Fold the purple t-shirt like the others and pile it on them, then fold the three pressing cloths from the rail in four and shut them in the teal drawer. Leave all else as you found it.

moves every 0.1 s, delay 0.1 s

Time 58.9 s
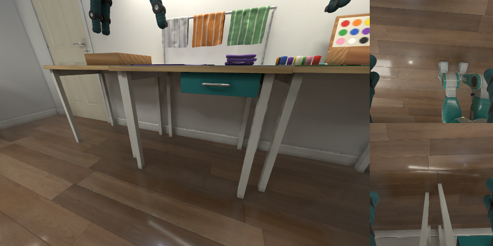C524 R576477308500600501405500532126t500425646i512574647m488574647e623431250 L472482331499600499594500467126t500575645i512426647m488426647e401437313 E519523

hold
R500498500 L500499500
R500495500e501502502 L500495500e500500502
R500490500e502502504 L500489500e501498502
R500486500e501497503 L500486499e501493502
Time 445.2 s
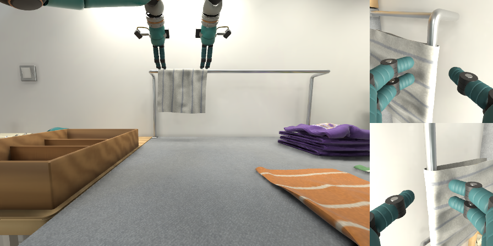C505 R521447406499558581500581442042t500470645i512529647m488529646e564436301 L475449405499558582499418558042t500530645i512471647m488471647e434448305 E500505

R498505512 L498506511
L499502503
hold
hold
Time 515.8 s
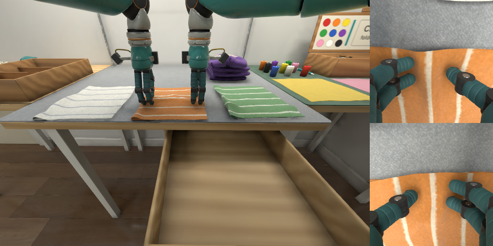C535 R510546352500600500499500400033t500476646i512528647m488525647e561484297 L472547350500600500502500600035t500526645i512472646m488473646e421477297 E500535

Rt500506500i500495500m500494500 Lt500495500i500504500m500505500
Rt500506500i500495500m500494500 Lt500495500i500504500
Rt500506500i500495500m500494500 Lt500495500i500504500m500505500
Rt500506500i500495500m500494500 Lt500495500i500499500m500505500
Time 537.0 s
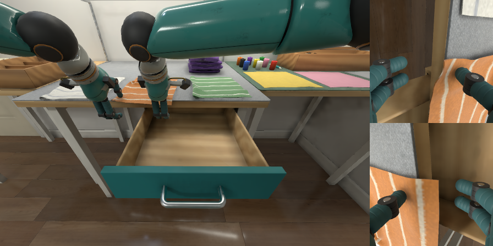C535 R483552349499582558498558418060t500460646i512537647m488537647e554494293 L444553348500582557501443582058t500538645i512463646m488464646e385481275 E500535

R501501493 L500501494
R500500494t500505500 L500500495
R500501495 L500500495
R500501496t500505500 L500501496
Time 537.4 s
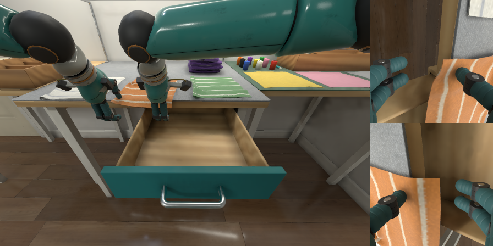C535 R483552346499582558498558418059t500461646i512537647m488537647e555494293 L444553345499582557501443582058t500539645i512463646m488464646e384481274 E500535

L500501498t500498500
L500500499
Rt500505499 Lt500497500
Rt500506499
hold
R500501499
hold
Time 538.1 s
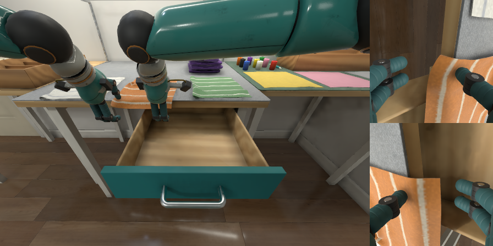C535 R483552346499582558498558418058t500462646i512537647m488537647e555494293 L444553345499582557501443582058t500538645i512463646m488464646e384481274 E500535

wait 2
Lt500497500
R500500501500500500500t500502500i500492500m500491500 L500500501501500500500t500491500i500508500m500508500
R500498502502500500500i500499500m500498500 L500497502503500500500t500498500i500501500m500501500
R500497503504500500500t500508499i500495499m500495499 L500496502504500500500t500493499i500505500m500506500
R500496503506500500500t500507500i500495500m500494500 L500497503506500500500t500495500i500504500m500505500
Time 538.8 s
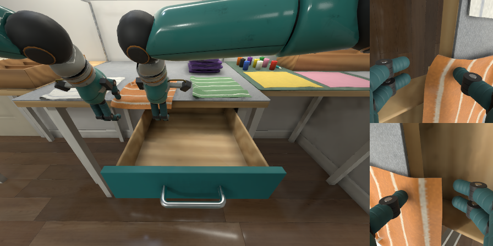C535 R483551346499580559498559420053t500463646i512534647m488533647e556494293 L444552345499580560501440580051t500535646i512466646m488467646e384481274 E500535

R500497504507500500500t500505500i500495500m500495500 L500498506507500500500t500495500m500505500
R500498505507500500500t500504500i500496500m500495500 L500499507507500500500t500496500i500504500m500505500
R501499504507500500500t500501500i500499500m500499500 L500499507507500500500t500497500i500504500e500503499
R501500503507500500500t500508499i500495499m500494499 L500500506507500500500t500496500i500502500
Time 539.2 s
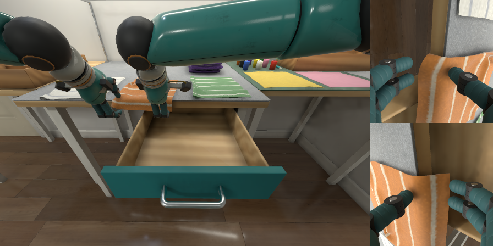C535 R483550348500574567498567426041t500470645i512529646m488528647e556495293 L444551348499574567501433574040t500529645i512470646m488472646e384483273 E500535

R501500503507500500500t500503500i500497500m500499500 L500500507507500500500t500490498i500507499m500507499
R500500503506500500500t500505499i500496499m500495499 L499501506506500500500t500484495i500511497m500512497
R500501502504500500500t500499500i500499500m500501500 L499500505504500500500t500487496i500511498
L500500502t500494499i500506499m500506499
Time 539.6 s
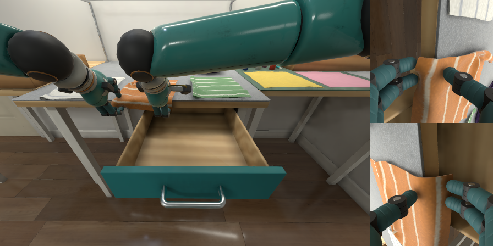C535 R484550349500568574498574432033t500474645i512526646m488524646e556496292 L444551351499567574501426567020t500517643i512479645m488480645e384486272 E500535

Rt500498501i500501501 Lt500500502i500502501
Lt500502502i500499501m500500501
R500500500 Li500499501m500499501
Lt500502501i500499501m500499501
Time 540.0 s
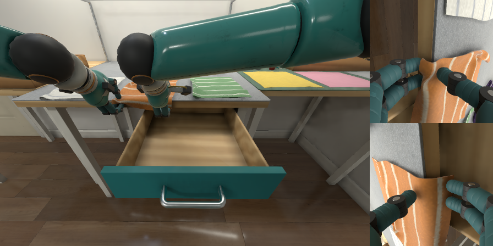C535 R484550350500567574499574433036t500472646i512527647m488526646e556496292 L444551351499567574501426567017t500516644i512481646m488483645e384486272 E500535

Lt500502501m500499501
Lt500502501i500499501
L499501501t500502501
hold
L500501500
hold
Rt500504500i500496500m500497500 Lt500499500i500501500m500501500
Rt500505500i500495500m500496500 L500500500t500494498i500505499m500504499
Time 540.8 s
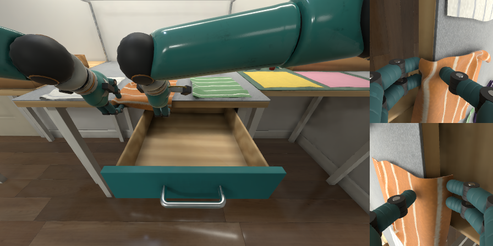C535 R484550350500567574499574433036t500473646i512526647m488526646e556496292 L444551351499567574501426567020t500519645i512480646m488482646e384486272 E500535

R500499499t500505500i500495500 L500499499t500489496i500509497m500509497
Rt500505500i500495500m500496500 L500499499t500485494i500511496m500511496
R500498499t500505500i500495500m500496500 L500499499t500487495i500509497m500510497
R500498499t500505500i500495500m500496500 L500500498t500489496i500506498
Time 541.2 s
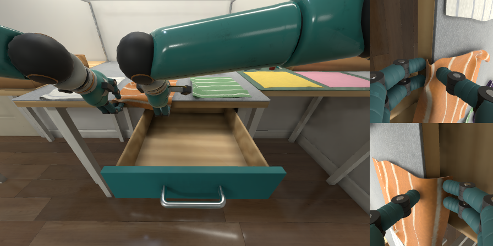C535 R484549349500567574498574433025t500479646i512521647m488521646e556496293 L444550351500567575501425567006t500512643i512489644m488489644e384486272 E500535

R500498498t500505500i500495500m500496500 L500500498i500505499m500507498
R500498498t500505500i500495500m500496500 L499499498t500490496m500507498
R500498499t500505500i500495500m500496500 L499499498i500505499m500507498
R500498499t500505500i500495500m500496500 L499499498m500507498
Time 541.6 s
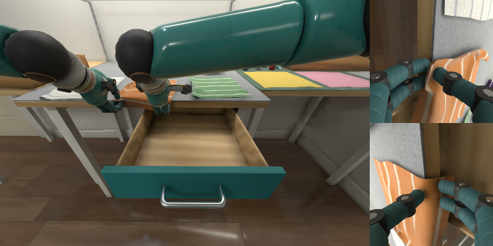C535 R484549348500567574499574433014t500485646i512515647m488517646e557496293 L444549350500567575501425567001t500509642i512491643m488491644e383485272 E500535

R500498498t500505500i500495500m500496500 L500499498t500490496i500505499m500507498
R500498498t500505500i500495500m500496500 L500499498m500507498
R499498499t500505500i500494500m500496500 L500499498
R499498499t500505500i500494500m500496500 L500499499t500490496i500506498m500507498
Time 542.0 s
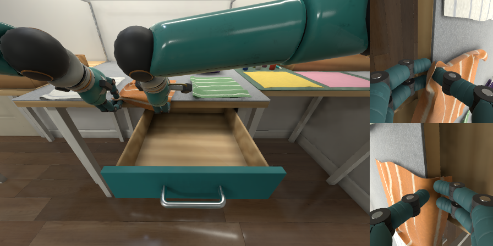C535 R484548348500567574498574433003t500490646i512510647m488512646e557496293 L444549349499567574501426567000t500509643i512491644m488492644e383485271 E500535

Rt500505500i500494500m500496500 L500499499
Rt500505500i500494500m500496501 Lm500508497
Rt500505500i500495500m500496501 Lt500489495i500507497
Ri500495499m500495500
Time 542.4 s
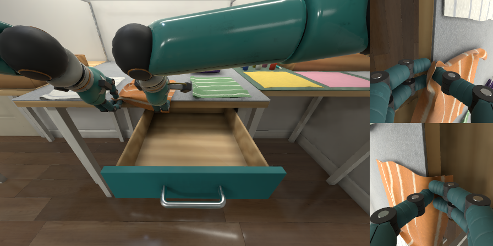C535 R483547348500567574498574433000t500495646i512504648m488508647e557495293 L444548349499567574501426567000t500508643i512491644m488492645e383485271 E500535

Rm500494499
Ri500496498
Rt500509495i500491496m500494497
Rt500515492i500487494m500490495
Rt500519489i500484492m500487493
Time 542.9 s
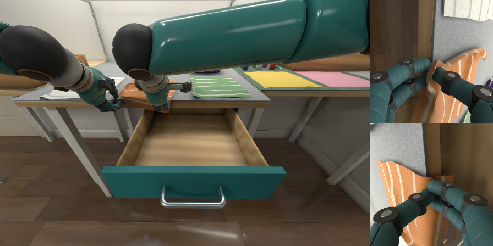C535 R484547348500567574498574433000t500497646i512503648m488504647e557495293 L444548349499567574501426567000t500508643i512491644m488492645e383485271 E500535

Rt500518490
hold
Rt500516491
hold
Rt500496500i500502499m500501500
hold
Rt500497500
